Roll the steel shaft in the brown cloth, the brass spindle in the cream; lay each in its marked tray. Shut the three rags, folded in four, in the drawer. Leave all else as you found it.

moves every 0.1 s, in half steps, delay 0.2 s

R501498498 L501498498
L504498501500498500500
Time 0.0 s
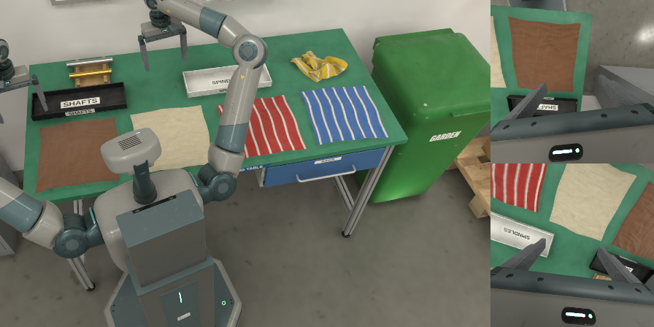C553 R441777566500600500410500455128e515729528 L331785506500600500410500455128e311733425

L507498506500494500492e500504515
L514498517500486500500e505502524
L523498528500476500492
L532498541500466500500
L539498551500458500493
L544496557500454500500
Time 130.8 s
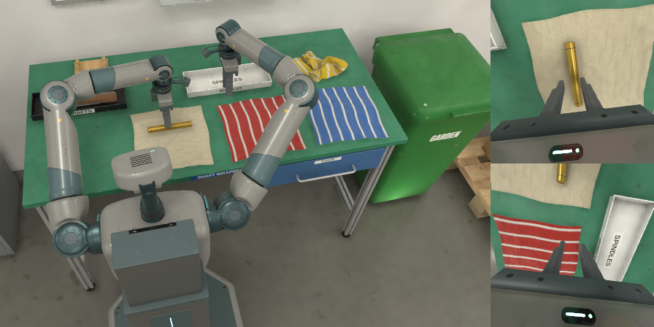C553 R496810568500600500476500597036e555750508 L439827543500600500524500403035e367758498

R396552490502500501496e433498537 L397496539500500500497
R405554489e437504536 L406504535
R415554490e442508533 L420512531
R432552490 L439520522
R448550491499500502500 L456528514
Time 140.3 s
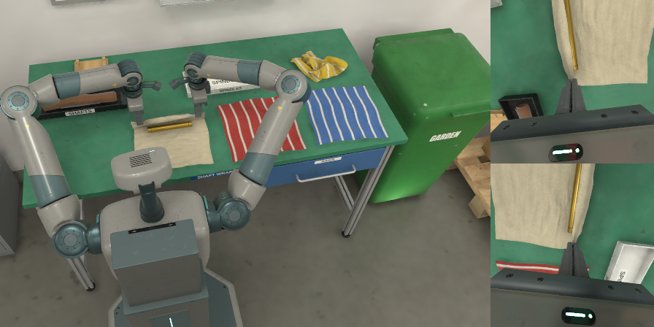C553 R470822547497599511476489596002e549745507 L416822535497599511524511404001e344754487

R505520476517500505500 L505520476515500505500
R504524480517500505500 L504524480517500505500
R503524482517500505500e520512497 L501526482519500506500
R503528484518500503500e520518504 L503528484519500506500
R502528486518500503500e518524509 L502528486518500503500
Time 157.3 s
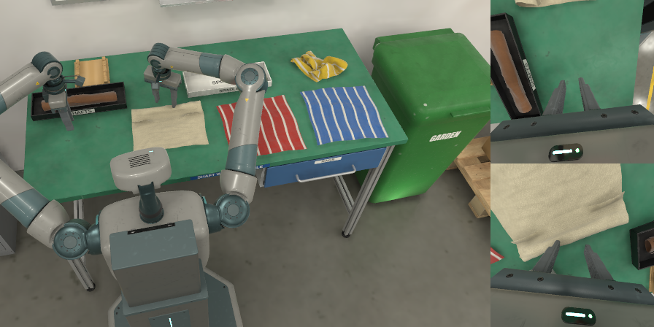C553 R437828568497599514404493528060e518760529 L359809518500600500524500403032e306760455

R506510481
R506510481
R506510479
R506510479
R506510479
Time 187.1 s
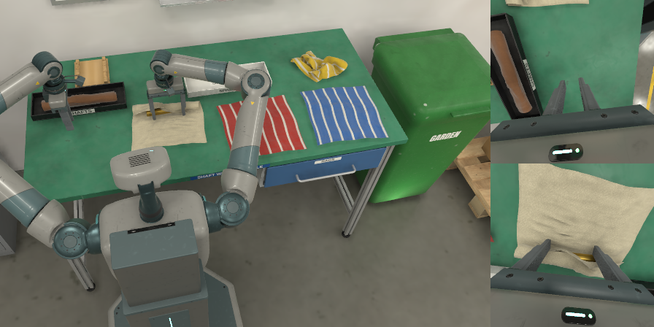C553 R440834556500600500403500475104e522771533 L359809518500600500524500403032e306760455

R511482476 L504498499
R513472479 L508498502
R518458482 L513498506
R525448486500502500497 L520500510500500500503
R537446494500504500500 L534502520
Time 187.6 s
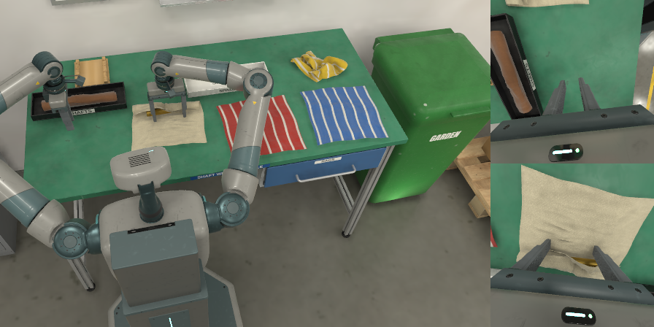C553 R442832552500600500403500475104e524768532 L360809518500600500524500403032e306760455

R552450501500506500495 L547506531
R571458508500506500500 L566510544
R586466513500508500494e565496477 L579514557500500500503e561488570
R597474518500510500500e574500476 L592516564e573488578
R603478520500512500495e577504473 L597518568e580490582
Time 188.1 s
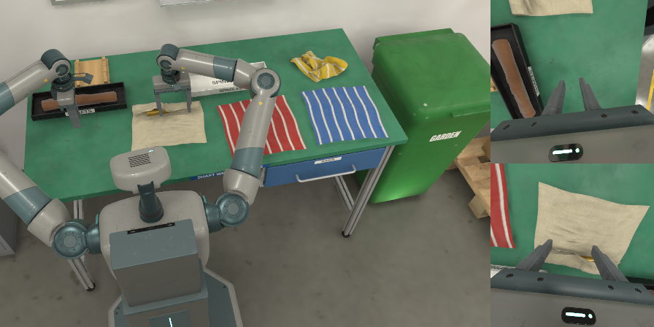C553 R449822551500600501402500478096e531765529 L366809522500600500524500403035e310759461

R605480520500512500500e577510473 L600520571e586496584
R606482521500512500494e575512472 L602520572502500501504
R605482520500512500500 L602522572
R603482520500514500495 L600524571
R601486519501516498500 L598526570502502499500
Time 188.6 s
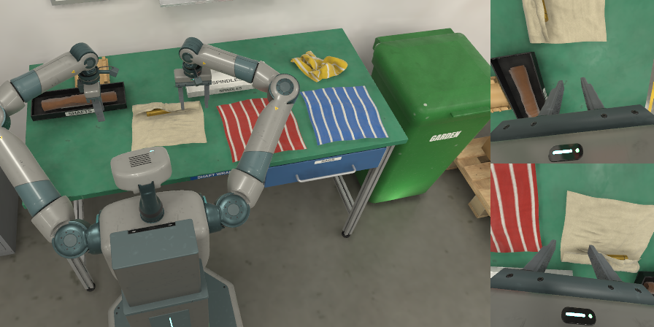C553 R468818555500600500401500485079e546766523 L384813536500600499524499403042e325757476

R596490520501518498497 L597528568502504499500
R586494519501518498500 L588528561
R575496516500516500500e540512478 L578526552500506500500
R555496510500512500500 L559522540
R540496507500508500500 L540516528
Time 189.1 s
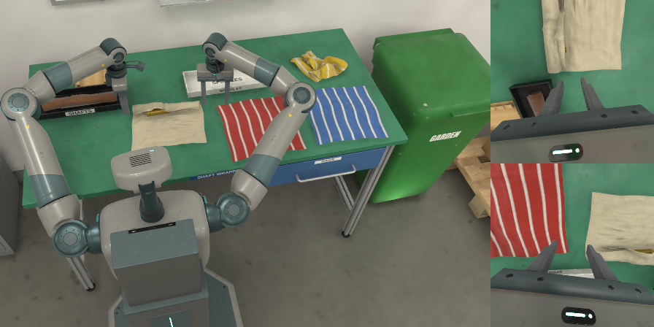C553 R488816560500600500400500495071e559769517 L404818550500600500523500403042e343759490

R522496502501506498500 L523508515
L508502507502500499500
hold
R499498498
hold
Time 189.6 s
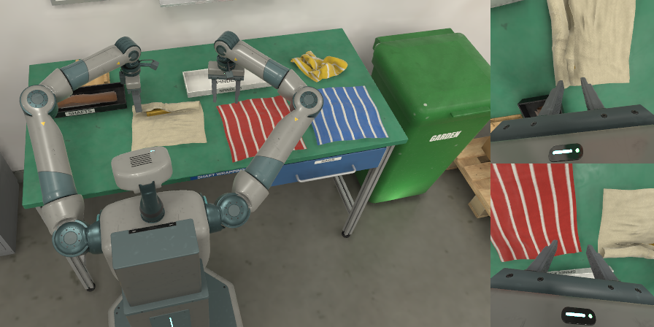C553 R496816562500600500400500502071e564770515 L412822556500600499521499402042e352762496

hold
hold
hold
R495498496 L497498497
hold
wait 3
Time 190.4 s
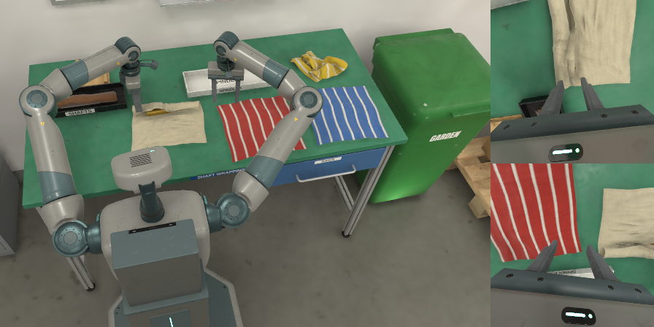C553 R496816561500600500400500502071e563770515 L412822556500600500521500402042e352762496

L499502498
L499506498
L499514498
L501522498
L500528500e500512506
L500534500
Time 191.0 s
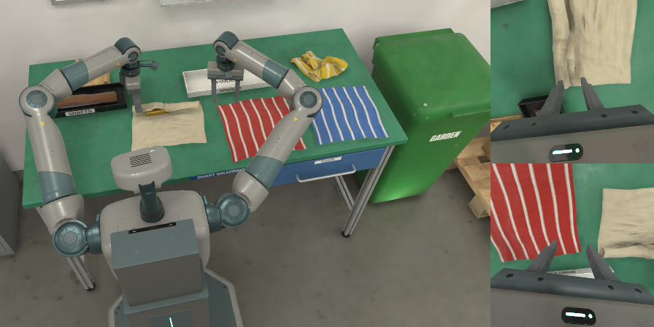C553 R496816561500600500400500502071e563770515 L412823556500600500521500402042e352762496

L500534500
L500536500
L500534500
L500532500
L500524500
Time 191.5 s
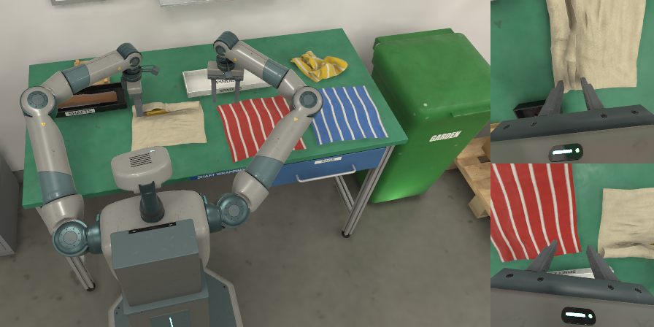C553 R496816561500600500400500502071e563770515 L412829556500600500521500402042e351764497

L500518500
hold
L499504498
hold
hold
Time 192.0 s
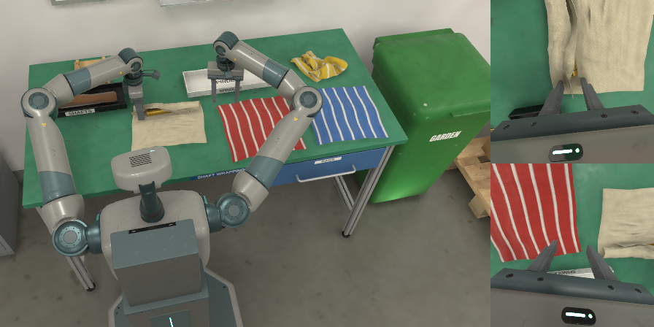C553 R496816561500600500400500502071e563770515 L412834557500600500521500402042e351767498

L499498498500500500494
hold
hold
hold
L499498498500500500494
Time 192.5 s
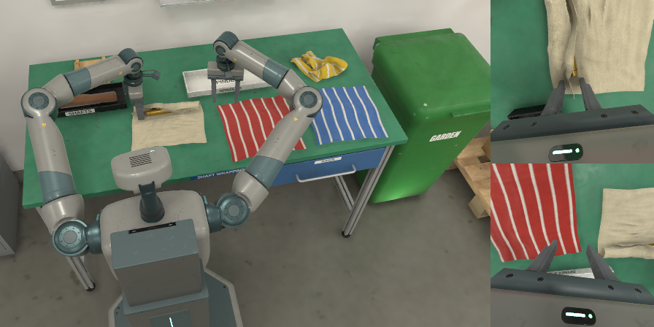C553 R496816561500600500400500502071e563770515 L412834557500600500521500402036e351767498

hold
L499498498500500500494
hold
L499498498500500500494
hold
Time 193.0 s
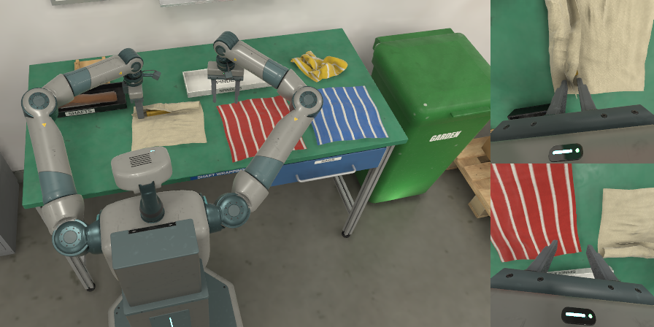C553 R496816561500600500400500502071e563770515 L412834557500600500521500402024e351767498

L499498498500500500495
hold
hold
hold
L499498498500500500493
L499498498501500498493
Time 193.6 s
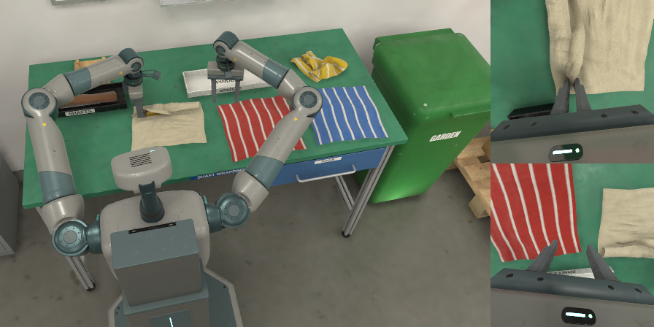C553 R496816561500600500400500502071e563770515 L412834557500600500521500402013e351767498

hold
hold
hold
hold
hold
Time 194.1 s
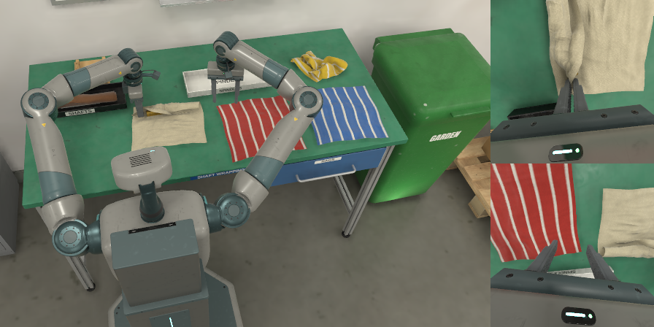C553 R496816561500600500400500502071e563770515 L412834557501600500521500402006e350767498

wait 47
L499496496502500501500
L500492494
L500486492504500501500
L501482490506500502500
L500480485510500503500
L499480481512500503500
L500482479515500505500
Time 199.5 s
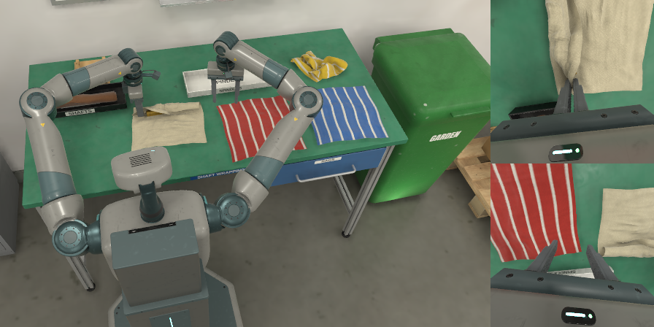C553 R496816561500600500400500502071e563770515 L413833556500600502521502402006e350766497

L501488475517500505500
L500496473519500506500
L500500473522500504500
L499506475524500505500
L501510475524500505500e485478479
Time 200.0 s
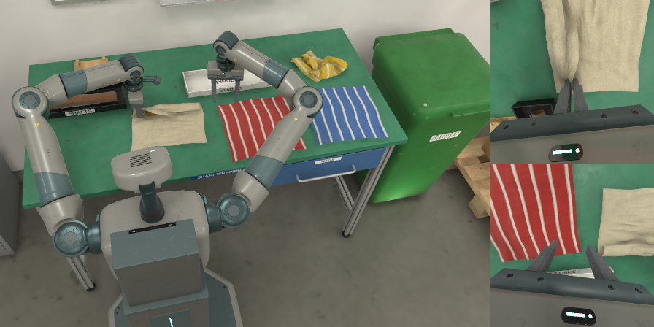C553 R496816561500600500400500502071e563770515 L413830552496599513521513403006e347761493

L500512477522500504500e489480482
L500512479518502503500
L498510485512502501500
L499506489510500503500
hold
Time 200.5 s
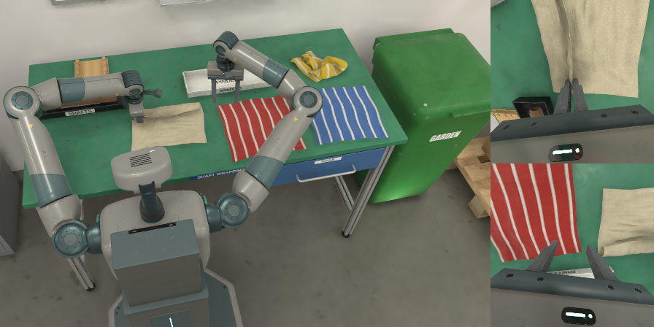C553 R496816561500600500400500502071e563770515 L413833548494596527520528406006e344757489

hold
hold
hold
L499498496
L500498494501500498504
L501498490
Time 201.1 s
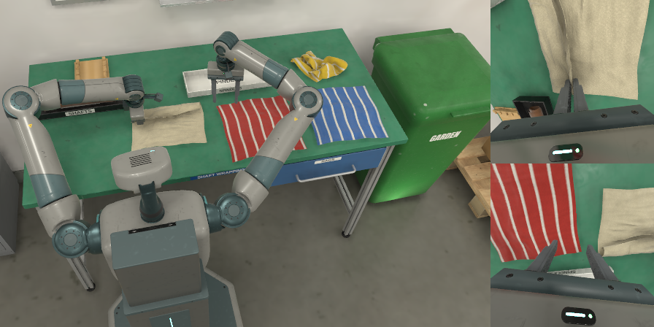C553 R496816561500600500400500502071e563770515 L413833547492595530520531407006e344756488

L501498490500500500506
L501496490
L501496490500500500505
L501496490
L499498489
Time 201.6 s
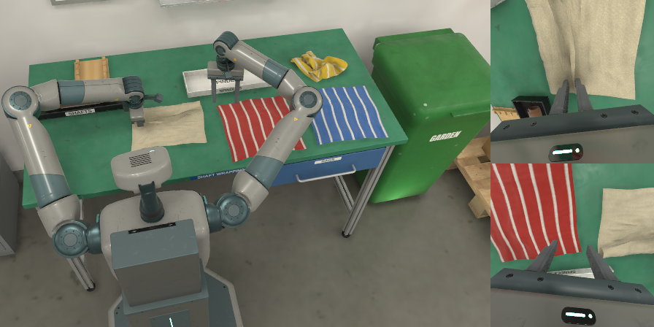C553 R496816561500600500400500502071e563770515 L413833546492595530520531407022e343756488

hold
hold
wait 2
L499494496
L500490494
L501482490500498500500
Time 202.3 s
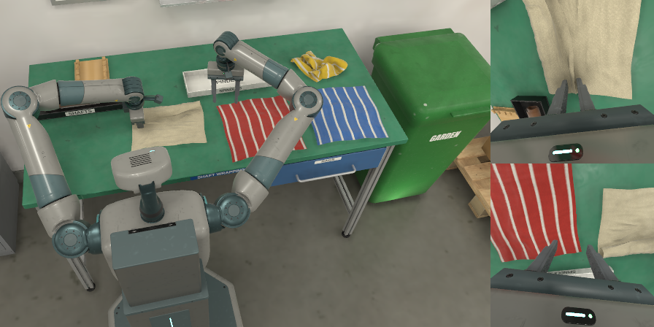C553 R496816561500600500400500502071e563770515 L414833545493595530520531407021e343755487

L502474486501496498503
L503464484
L505454485502494499505
L505446489505492497500
L508442494507488496506
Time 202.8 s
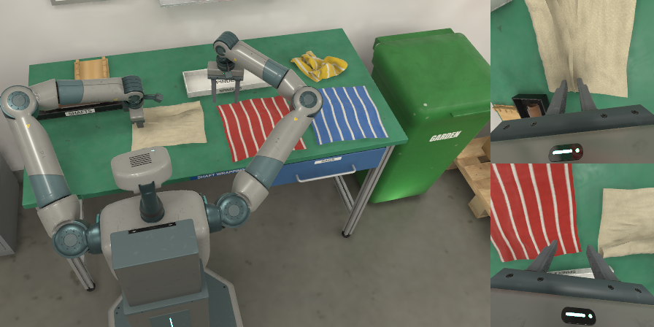C553 R496816561500600500400500502071e563770515 L414830543493595530521531407024e343753486

L512446503512484495500
L513452512517480492505e515472486
L517466522522476490500e518474489
L521476529525472486506
L522484531526468483500
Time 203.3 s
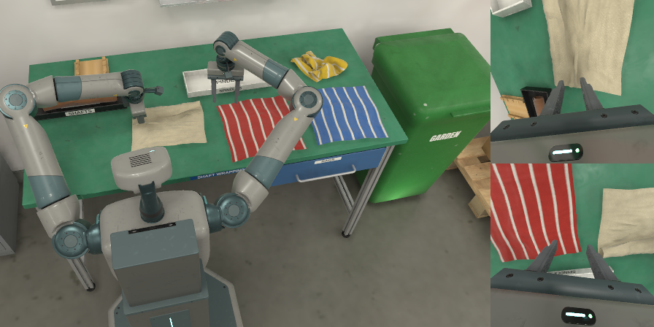C553 R496816561500600500400500502071e563770515 L416820543493594535530535411039e345748483

L523488534528466481505
L523488536528464481500
L523490536528464481506
L521488535528464481500
L521490535530466482505
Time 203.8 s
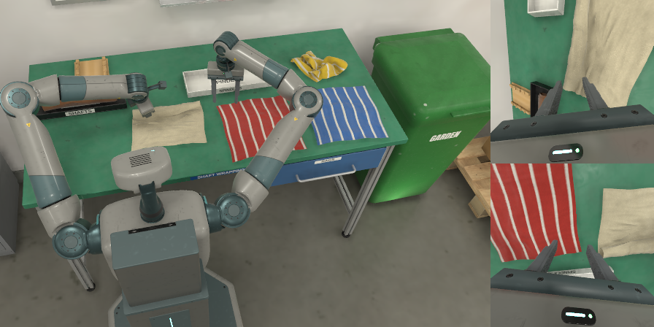C553 R496816561500600500400500502071e563770515 L421816550493586550553546429056e350744482

L521488535530466482500
L521488535530464484506
L521488533528464481500e550492513
L520488533528466481505
L520492533529468479500
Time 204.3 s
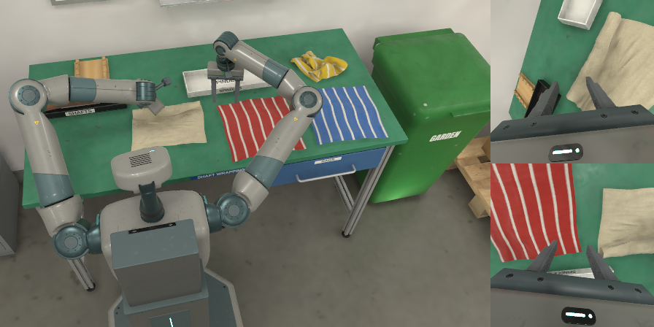C553 R495816561500600500400500502071e563770515 L425815557489577563572550451067e355742483

L517496534531470478505
L517502534532472476500
L515508534535476475504
L513510533535478473500
L513512533535480473505
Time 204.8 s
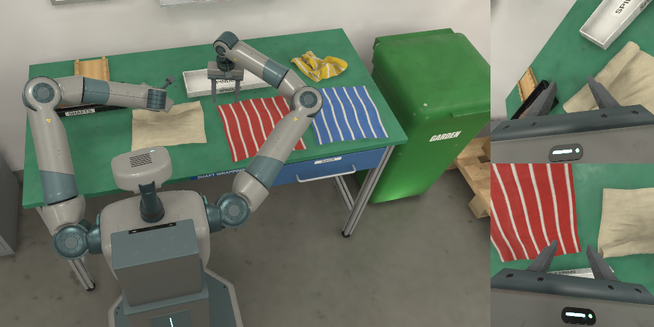C553 R496816561500600500400500502071e563770515 L429814565484564575587545481081e365743487

L513514533536482471500e524536532
L513514533536482471505
L513514533536482471500
L514512531536482471504
L511512532536482471500
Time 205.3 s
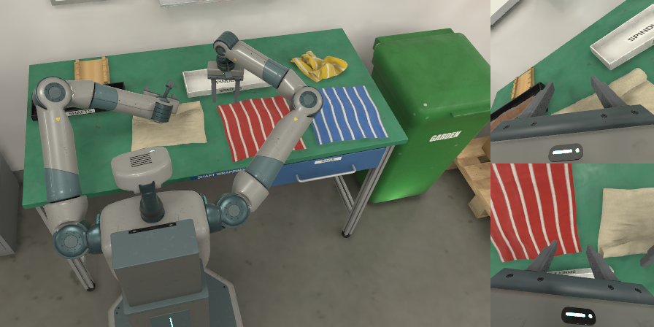C553 R496816561500600500400500502071e563770515 L431817571483550585595531500091e368748492

L510512530535482473504
L509512528533482474500
L508510523530484477500e537546532
L507508519522488481500
L505504512516492488500
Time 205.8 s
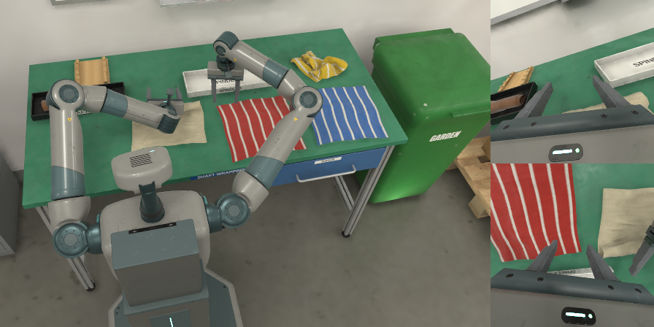C553 R496816561500600500400500502071e563770515 L434820578480533592598511517099e374758499

hold
L499498502505498497500
hold
hold
hold
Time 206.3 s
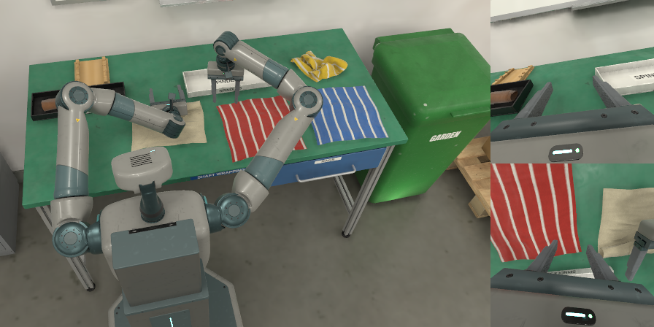C553 R496816561500600500400500502071e563770515 L435821580477524594597500524099e378762502

L499502498
L499506498
L498510499
L498512499
L498512499
L498514499
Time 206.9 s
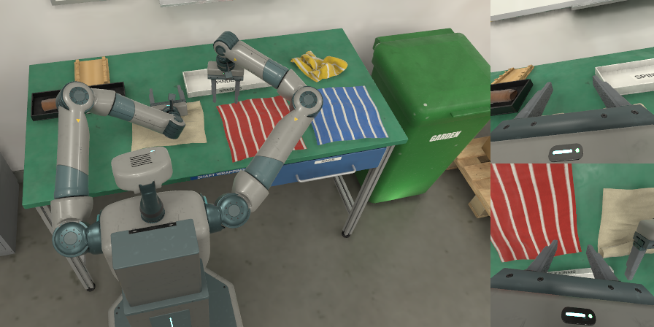C553 R496816561500600500400500502071e563770515 L435822581477524594597500524099e378763503

L498514499
L498514499
L498514499
L499514498
L499514498
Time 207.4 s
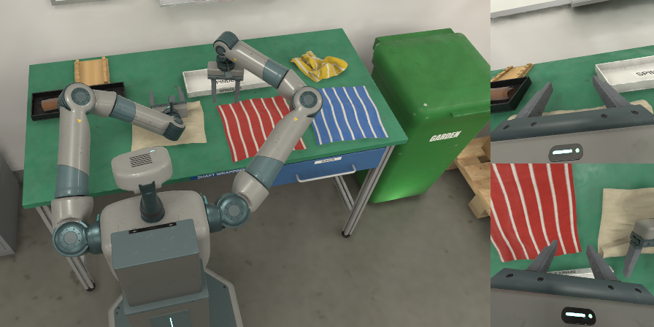C553 R496816561500600500400500502071e563770515 L435825581477524594597500524099e378765504

L499514498
L499512498
L499512498
L499512496
L499510496
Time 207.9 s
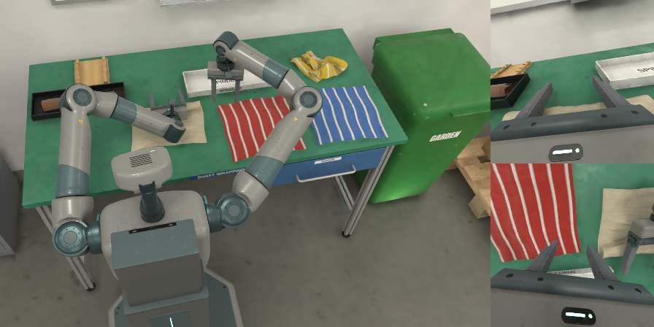C553 R496816561500600500400500502071e563770515 L435828581477524594597500524099e379767505

hold
L499502498
hold
hold
hold
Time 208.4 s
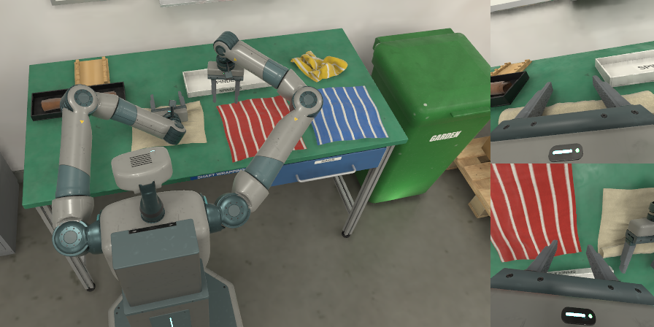C553 R496816561500600500400500502071e563770515 L435830581477524594597500524099e379769505

hold
L499500498
hold
hold
L499500496
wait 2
L499500498
L499500496500500500500
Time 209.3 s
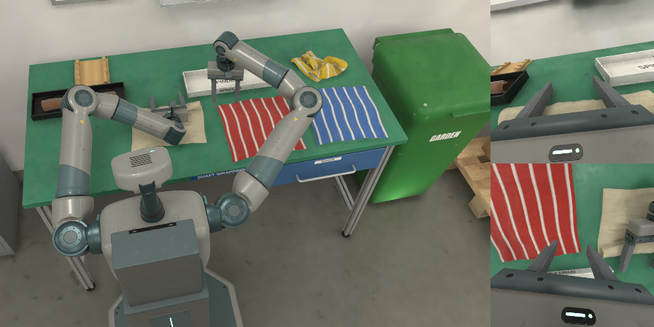C553 R496816561500600500400500502071e563770515 L435830581477524594597500524099e379769505

L501500490
L503498482
L504496478
L505496474
L506494473500502500500
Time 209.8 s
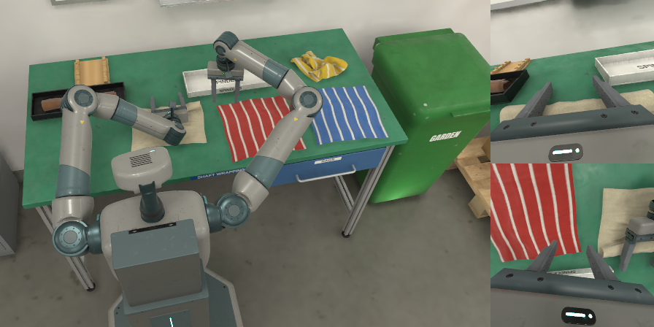C553 R496816561500600500400500502071e563770515 L435830579477524594597499524099e379769505

L507494471
L505494470
L505494470502502501500
L507494471
L507494471502502501500
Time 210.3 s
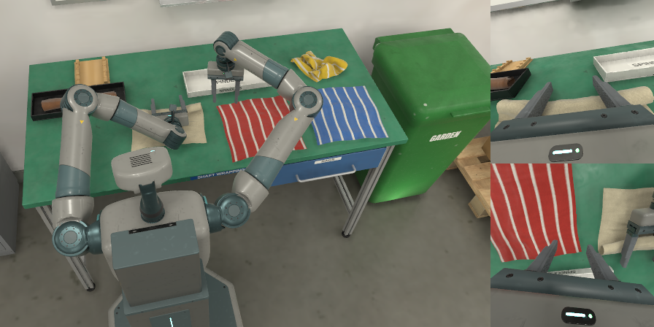C553 R496816561500600500400500502071e563770515 L436830574478525594597499523099e379768505

L507494471499502502500
L505494470
L504494472499502502500
L503494474500502500500
L505496476
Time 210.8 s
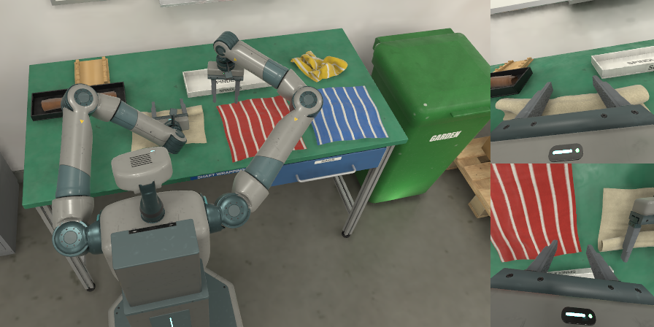C553 R496816561500600500400500502071e563770515 L438829569479524595598500522099e380767505

L504496480500502500500
hold
hold
hold
hold
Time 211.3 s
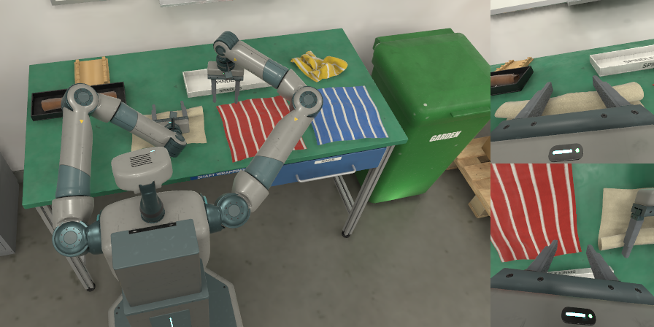C553 R496816561500600500400500502071e563770515 L439828566480524595598500521099e380767504

L499498496
L498500491
L500498485
L501498484
L503498482
L504498480
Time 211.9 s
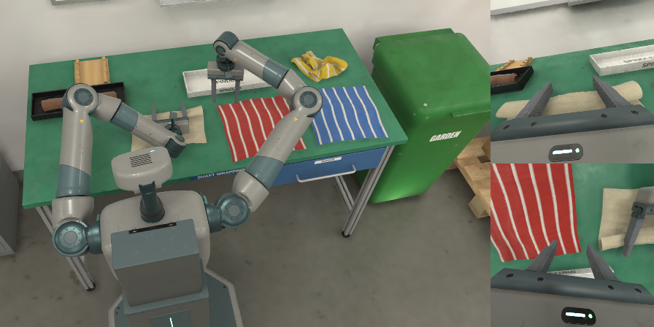C553 R496816561500600500400500502071e563770515 L439828565480524595598499521099e380766504

L504498480500502500500
L502498478
L502496478
L502496478
L504496478499502502500
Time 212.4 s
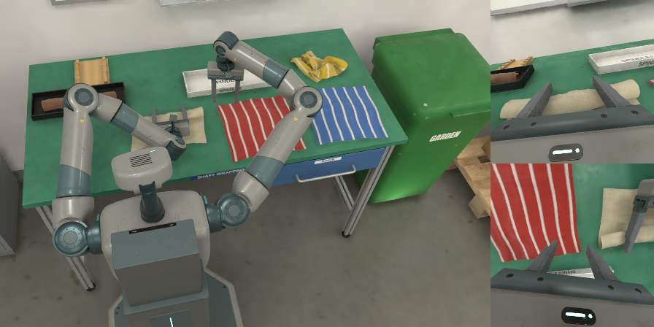C553 R496816561500600500400500502071e563770515 L439828561481524595598499520099e381766504

L502496478
L502496478
L503496476
L503496476
L502496478
